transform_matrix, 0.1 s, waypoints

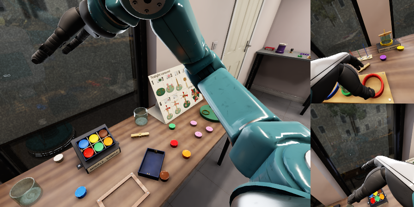R 462 -117 1356, 43 71 -55, 84 -53 -3, 91, tips 15 -4 125, 21 100 126, 4 103 126. L 351 425 954, 24 -27 -93, -90 -41 -11, 73, tips 15 -3 124, 21 -91 126, 4 -91 125. Base. Head -44 33. Camera 120 -62 1419, 60 -58 -55, -69 -72 0
right matrix: 0.318 0.844 0.431 0.462 0.455 -0.535 0.712 -0.117 0.832 -0.031 -0.554 1.356; gripper: 0.091; thumb: 0.015 -0.004 0.125; index: 0.021 0.100 0.126; middle: 0.004 0.103 0.126
left matrix: 0.356 -0.904 0.235 0.351 -0.872 -0.412 -0.265 0.425 0.337 -0.111 -0.935 0.954; gripper: 0.073; thumb: 0.015 -0.003 0.124; index: 0.021 -0.091 0.126; middle: 0.004 -0.091 0.125
base: 0.000 0.000 0.000
head: -0.766 0.577

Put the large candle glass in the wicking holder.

right matrix: 0.387 0.799 0.460 0.484 0.477 -0.601 0.642 -0.152 0.789 -0.028 -0.614 1.316; gripper: 0.096; thumb: 0.015 -0.008 0.125; index: 0.021 0.102 0.126
left matrix: 0.350 -0.908 0.232 0.351 -0.874 -0.405 -0.268 0.425 0.337 -0.109 -0.935 0.953; gripper: 0.074; thumb: 0.015 -0.002 0.124; index: 0.021 -0.089 0.126
base: 0.000 0.001 0.000
head: -0.764 0.577
